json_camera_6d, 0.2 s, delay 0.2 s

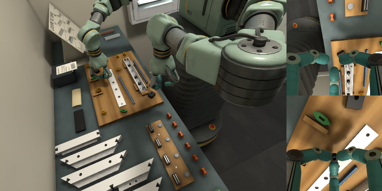R -214 -101 835, 7 64 76, 89 -39 25, 11, tips 0 -14 132, 12 7 133, -11 6 132. L 77 -44 632, 8 64 77, -68 60 -42, 21, tips 0 18 132, 16 -9 132, -16 -9 133. Base. Camera 1368, -8 -64 -77
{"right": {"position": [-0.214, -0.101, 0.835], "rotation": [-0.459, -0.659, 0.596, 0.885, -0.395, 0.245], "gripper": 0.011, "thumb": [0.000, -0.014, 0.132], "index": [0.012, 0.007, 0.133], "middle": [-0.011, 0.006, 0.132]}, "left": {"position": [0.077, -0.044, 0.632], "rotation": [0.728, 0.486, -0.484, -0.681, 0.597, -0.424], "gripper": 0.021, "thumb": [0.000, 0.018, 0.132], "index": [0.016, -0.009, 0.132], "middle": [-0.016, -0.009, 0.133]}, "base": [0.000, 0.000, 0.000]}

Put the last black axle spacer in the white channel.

{"right": {"position": [-0.107, -0.147, 0.849], "rotation": [-0.879, -0.316, 0.356, 0.469, -0.704, 0.533], "gripper": 0.000, "thumb": [0.000, -0.012, 0.131], "index": [0.009, 0.005, 0.131], "middle": [-0.010, 0.005, 0.131]}, "left": {"position": [0.077, -0.044, 0.632], "rotation": [0.728, 0.486, -0.483, -0.681, 0.597, -0.424], "gripper": 0.021, "thumb": [0.000, 0.018, 0.132], "index": [0.016, -0.009, 0.132], "middle": [-0.016, -0.009, 0.133]}, "base": [0.000, 0.000, 0.000]}
